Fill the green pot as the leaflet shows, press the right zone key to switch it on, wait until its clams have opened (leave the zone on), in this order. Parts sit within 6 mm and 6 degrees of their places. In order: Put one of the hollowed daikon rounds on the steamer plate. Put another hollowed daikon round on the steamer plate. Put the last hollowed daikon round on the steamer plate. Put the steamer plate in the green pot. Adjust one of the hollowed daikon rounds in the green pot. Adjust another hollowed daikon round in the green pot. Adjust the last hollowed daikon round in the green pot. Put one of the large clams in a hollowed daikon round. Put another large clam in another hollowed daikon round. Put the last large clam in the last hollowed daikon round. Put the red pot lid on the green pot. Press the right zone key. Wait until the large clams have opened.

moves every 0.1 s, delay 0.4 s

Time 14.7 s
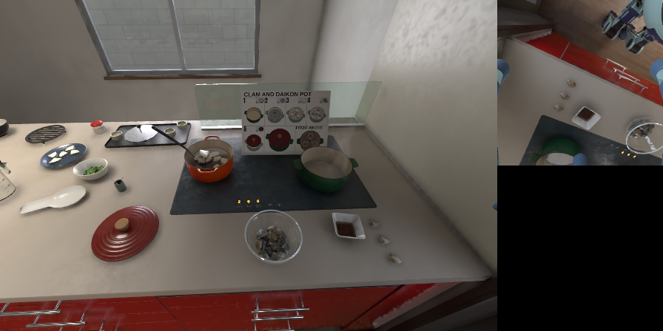C542 R621573288500600501400500502142t500418647i571541647m429541647e549512238

hold
R500497500
R500490500e500491500
R500482500e500481499
R500475502e500475499
R500474502500500500500e501476499
R500476501e501476499
R500479500e501476498
R500481500e501476498
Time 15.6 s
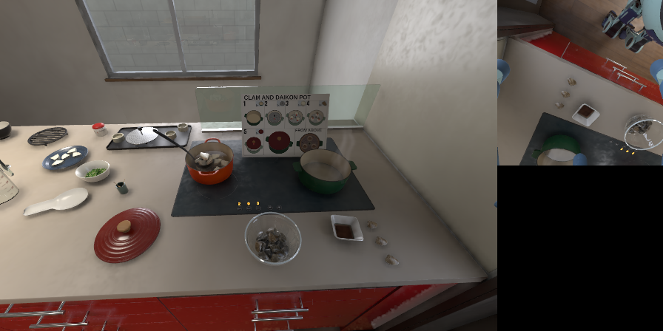C542 R621572289501600501400501502142t500418647i571541647m429541647e550513239

R500488500e501477498
R500496499e501485499
R500501499
hold
hold
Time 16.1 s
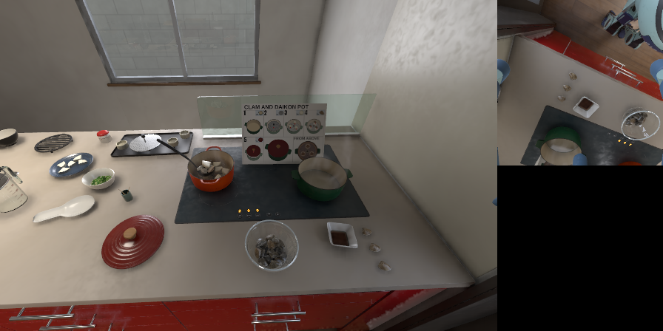C542 R621572290501600501400501502142t500418647i571541647m429541647e550512239

hold
hold
B500501503
B499503509
B498505516
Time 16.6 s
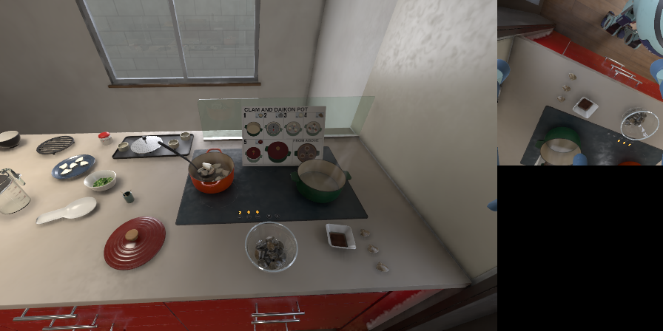C542 R621575290501600501400501502142t500418647i571541647m429541647e550511239

B497507523
B496509529
B494512536
B494513541
B493515547
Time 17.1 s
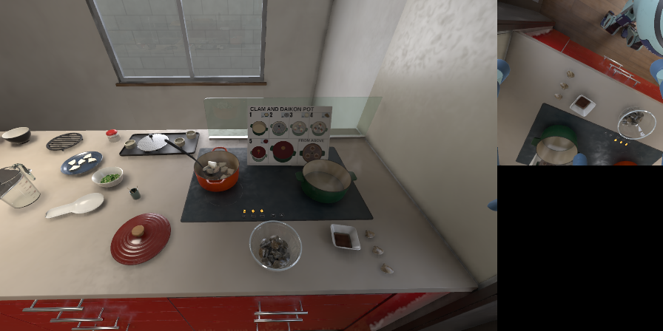C542 R621575290501600501400501502142t500418647i571541647m429541647e551511239

B492516552
B491518558
B491519562
B490521567
B489522571
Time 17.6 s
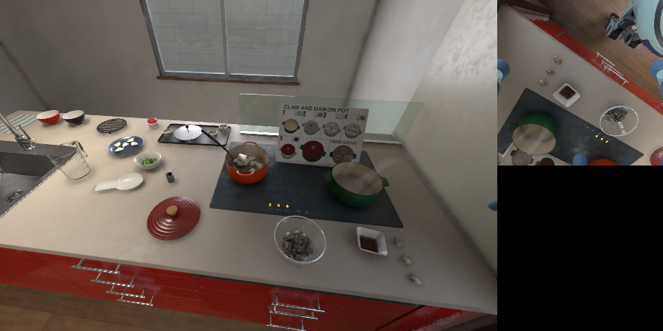C542 R621575290501600501400501502142t500418647i571541647m429541647e551511239

B488523574
B488524577
B487525579
B487525582
B487525583
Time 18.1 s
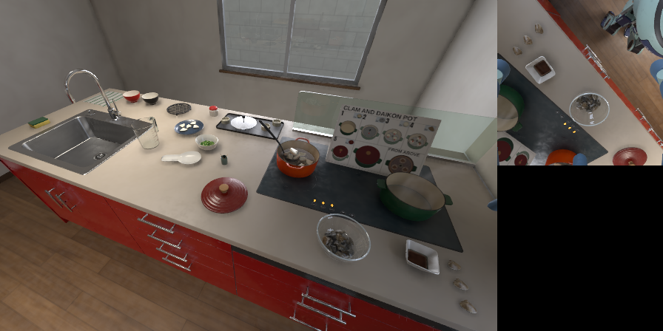C542 R621575290501600501400501502142t500418647i571541647m429541647e550511238

B487526585
B487526583
B486526585
B486526584
B487526583
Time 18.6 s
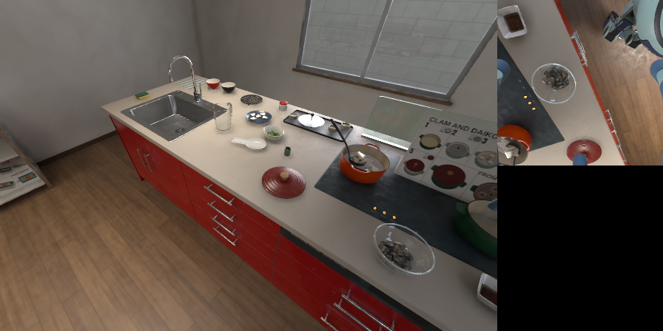C542 R621574290501600500400501502142t500418647i571541647m429541647e552511239

B488525580
B488524578
B488523576
B488522573
B489522569
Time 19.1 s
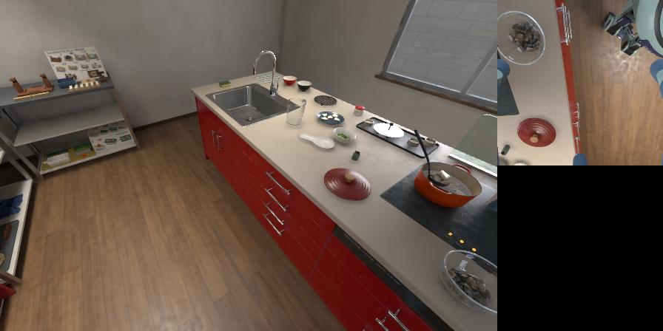C542 R621574290501600501400501502142t500418647i571541647m429541647e552511239

B490521566
B491519561
B491517557
B492516552
B493514546
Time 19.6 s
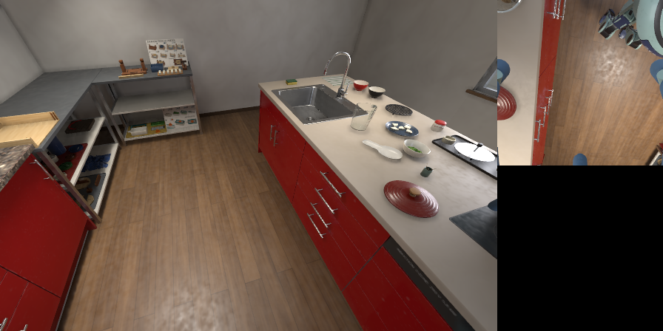C542 R621574290501600501400501502142t500418647i571541647m429541647e550511239

B494513540
B495511533
B497508527
B498506521
B498505514
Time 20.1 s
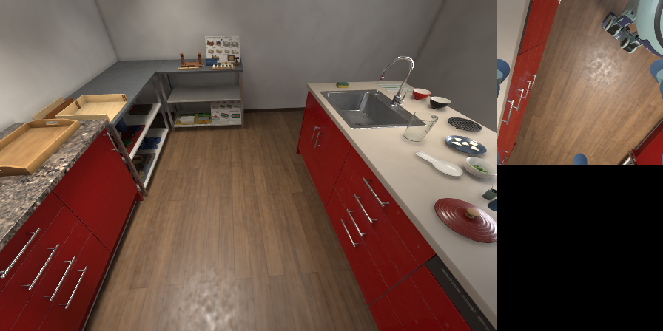C542 R621574290501600501400501502142t500418647i571541647m429541647e551511239

B499503507
hold
hold
hold
B501500500
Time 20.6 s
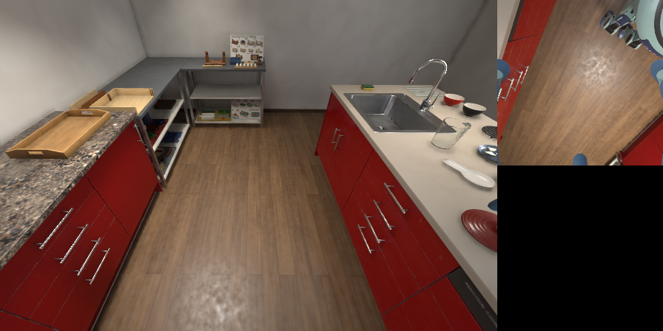C542 R621574290501600501400501502142t500418647i571541647m429541647e550511238

B504500500
B509500500
B515500501
B521499501
B525499500
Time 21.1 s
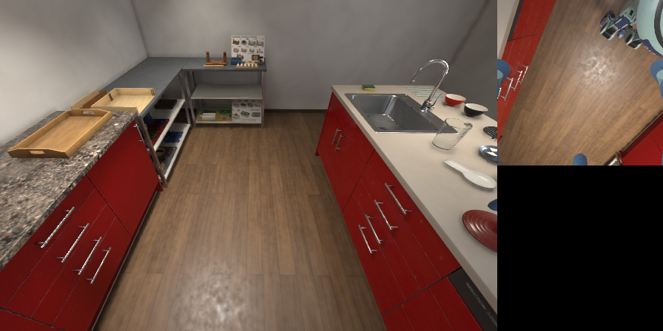C542 R621574290501600501400501502142t500418647i571541647m429541647e550511239

B530499500
B534499500
B538498500
B543498500
B547498500
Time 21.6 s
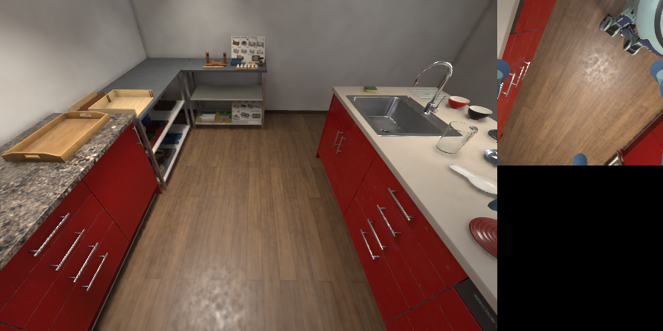C542 R621574290501600501400501502142t500418647i571541647m429541647e550511237

B551498500
B554498500
B558498500
B561497500
B564497500
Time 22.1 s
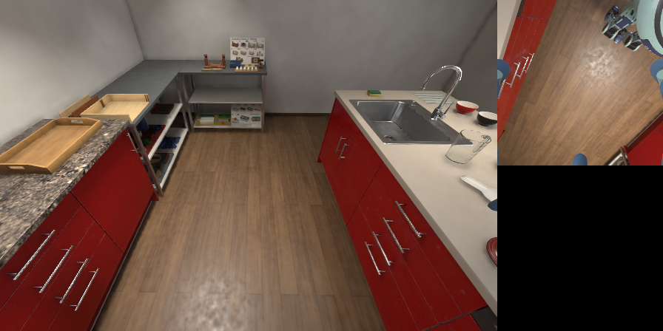C542 R621574290501600501400501502142t500418647i571541647m429541647e550511236

B567497501
B569497501
B571497500
B572497500
B572497500
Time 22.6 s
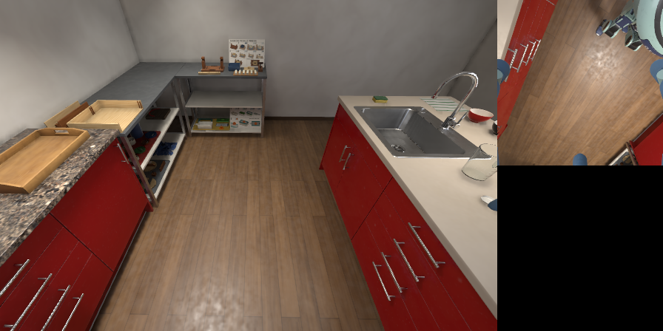C542 R621574290501600501400501502142t500418647i571541647m429541647e550511235

B573497500
B575497500
B575497500
B575497500
B573497500
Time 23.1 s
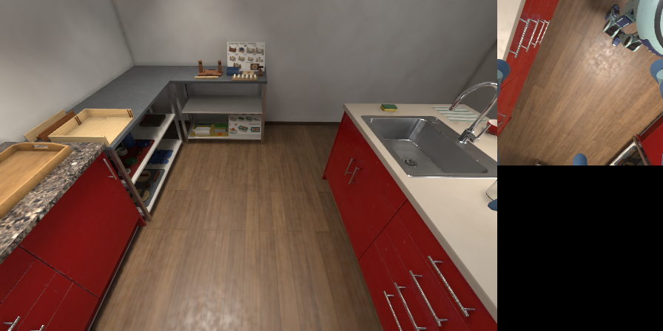C542 R621574290501600501400501502142t500418647i571541647m429541647e550511238

B572497501
B572497501
B571497500
B568497500
B566498500
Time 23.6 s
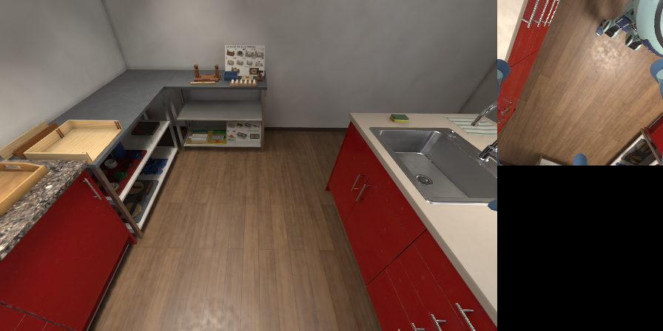C542 R621574290501600501400501502142t500418647i571541647m429541647e550511234

B563498500
B560498500
B557497500
B555497500
B551498500
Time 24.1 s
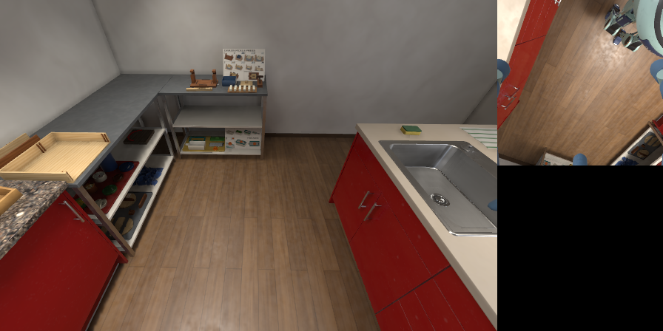C542 R621575290501600501400501502142t500418647i571541647m429541647e550511238

B547498500
B543498500
B538499501
B533499501
B529499500
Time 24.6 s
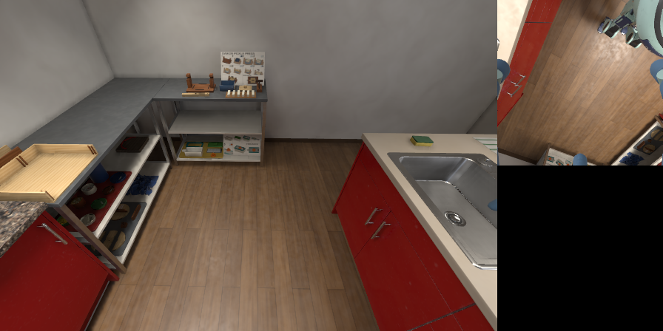C542 R621575290500600501400500502142t500418647i571541647m429541647e550511238

B524499500
B519499500
B514499500
B509500500
B505500500
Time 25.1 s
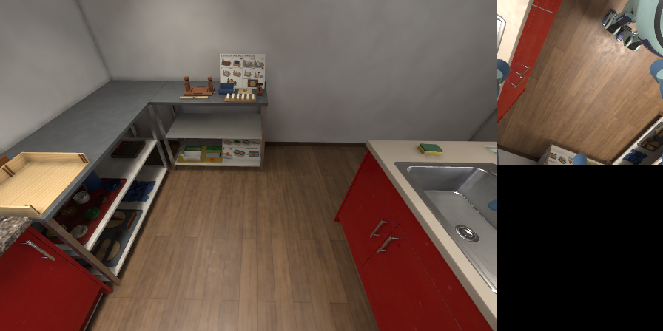C542 R621574290501600501400501502142t500418647i571541647m429541647e550511237

B503500500
B505500500
B511499500
B517499500
B522499500
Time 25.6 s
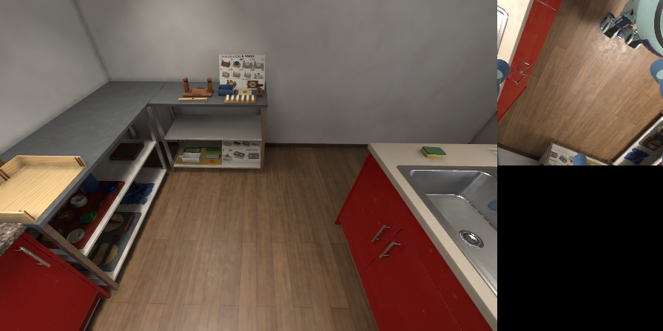C542 R621574290501600501400501502142t500418647i571541647m429541647e550511238

B526499500
B531499500
B535499500
B539498500
B544498501
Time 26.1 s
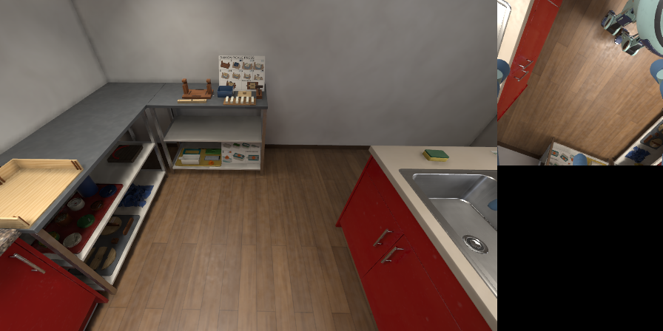C542 R621574290501600501400501502142t500418647i571541647m429541647e550511237

B548498501
B551498500
B555498500
B558498500
B562497501
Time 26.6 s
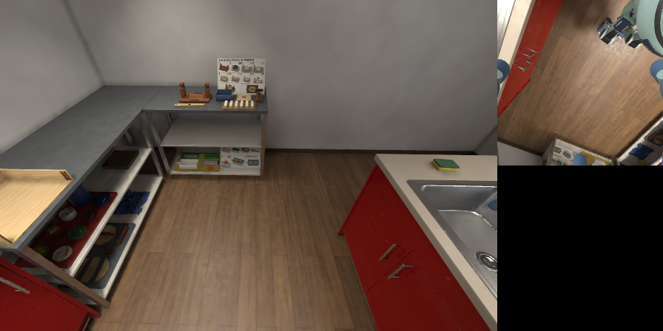C542 R621574290501600501400501502142t500418647i571541647m429541647e550511239

B564497501
B566497500
B568498500
B570498501
B572497501
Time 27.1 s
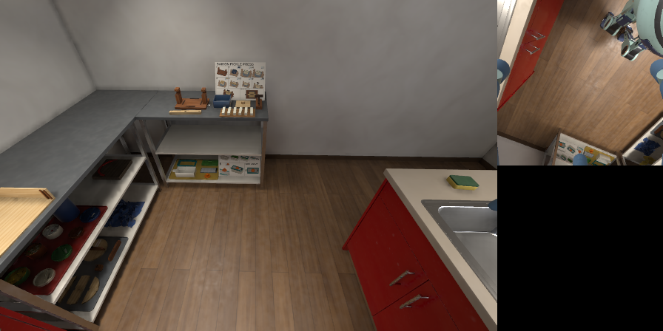C542 R621574290501600501400501502142t500418647i571541647m429541647e550511235

B574496500
B574497500
B575497501
B575497501
B574497500
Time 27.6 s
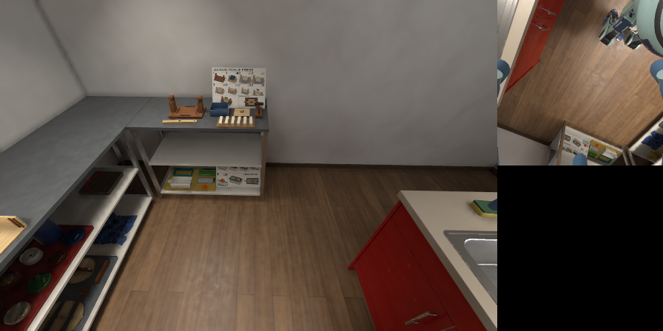C542 R621574290501600501400501502142t500418647i571541647m429541647e550511234

B573497500
B572497501
B571497501
B572497500
B569497500
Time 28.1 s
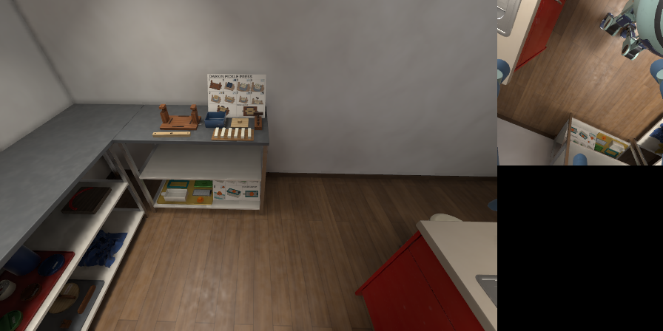C542 R621574289501600501400501502142t500418647i571541647m429541647e550511238

B567497501
B564498501
B561498500
B559498500
B555498500
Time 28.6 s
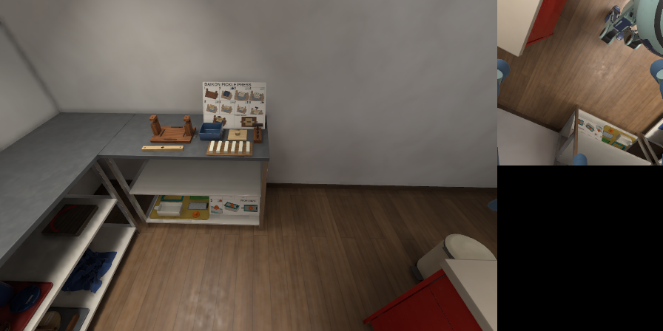C542 R621574289501600501400501502142t500418647i571541647m429541647e550511234

B552498500
B547498501
B544498501
B540498500
B535498500
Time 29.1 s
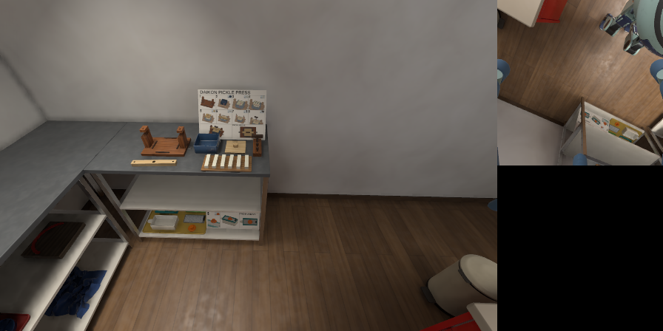C542 R621575289501600501400501502142t500418647i571541647m429541647e550511235

B531499500
B526499500
B521499500
B516499500
B511500500
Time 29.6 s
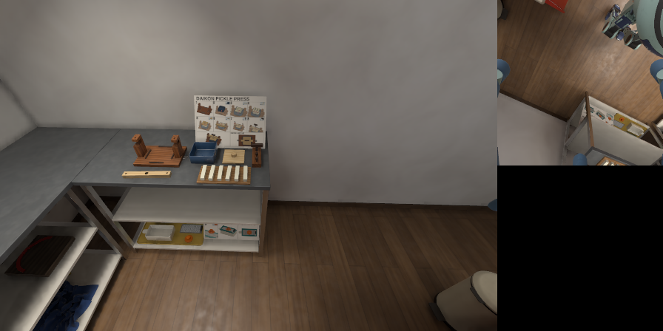C542 R621574289501600501400501502142t500418647i571541647m429541647e550511236

B507500500
B504500499
B506500494
B513500485
B522500476
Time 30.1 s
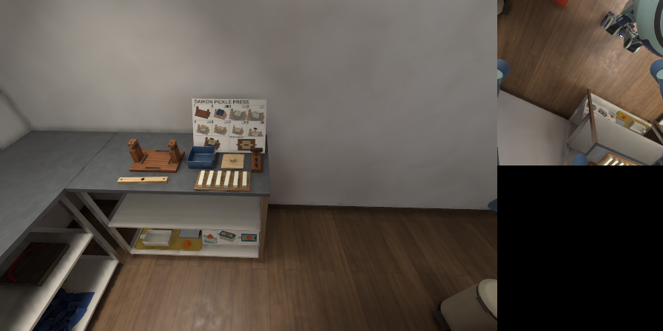C542 R621575290501600501400500502142t500418647i571541647m429541647e550511238

B531499467
B539499459
B546499452
B552499445
B556498440
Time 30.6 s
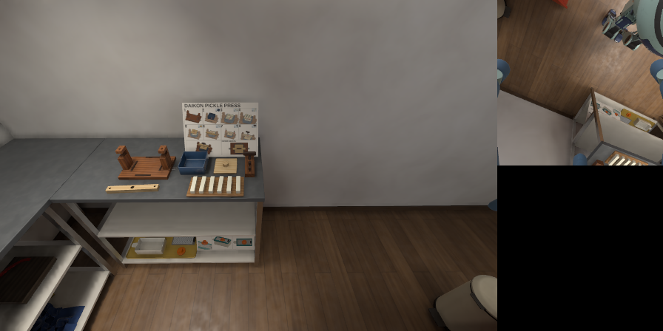C542 R621574290501600501400501502142t500418647i571541647m429541647e550511237

B561497435
B565497430
B569496426
B569496425
B570496424
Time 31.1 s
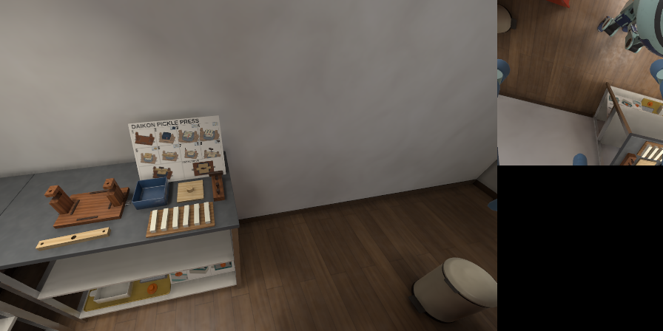C542 R621574290501600501400501502142t500418647i571541647m429541647e551511239

B570496424
B569496426
B567497428
B563497432
B560497436
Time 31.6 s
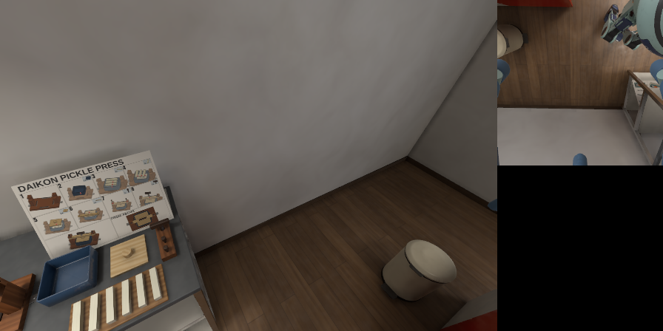C542 R621574290501600501400500502142t500418647i571541647m429541647e550511234

B555498441
B550498446
B542499454
B536499461
B528500469
